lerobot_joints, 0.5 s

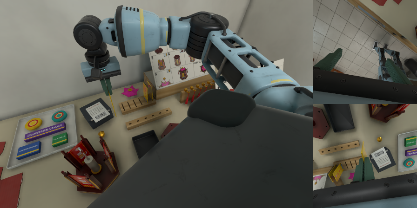R joints 113 38 -92 89 95 -91 -110, 536 -214 1041, 1 2 -100, 34 94 2, 2. L joints 130 90 -82 132 -69 112 -134, 279 403 1147, 0 0 -100, 0 -100 0, 110. Torso joints 473. Base. Head -45 46. Camera 125 -57 1393, 49 -49 -72, -71 -71 0
{"right_j1.pos": 113.2, "right_j2.pos": 38.4, "right_j3.pos": -92.0, "right_j4.pos": 89.0, "right_j5.pos": 94.6, "right_j6.pos": -90.6, "right_j7.pos": -109.6, "right_grip.pos": 2, "left_j1.pos": 130.5, "left_j2.pos": 89.9, "left_j3.pos": -82.1, "left_j4.pos": 131.8, "left_j5.pos": -68.7, "left_j6.pos": 112.3, "left_j7.pos": -133.8, "left_grip.pos": 100, "t1.pos": 472.7, "forward.pos": 0.0, "left.pos": 0.0, "turn_left.pos": 0.0, "pan.pos": -44.9, "tilt.pos": 46.3}

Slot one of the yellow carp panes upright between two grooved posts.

{"right_j1.pos": 117.4, "right_j2.pos": 23.8, "right_j3.pos": -89.6, "right_j4.pos": 91.5, "right_j5.pos": 99.3, "right_j6.pos": -93.8, "right_j7.pos": -92.2, "right_grip.pos": 0, "left_j1.pos": 130.3, "left_j2.pos": 89.9, "left_j3.pos": -82.2, "left_j4.pos": 131.8, "left_j5.pos": -68.9, "left_j6.pos": 112.2, "left_j7.pos": -133.9, "left_grip.pos": 100, "t1.pos": 473.2, "forward.pos": 0.0, "left.pos": 0.0, "turn_left.pos": 0.0, "pan.pos": -44.9, "tilt.pos": 46.3}
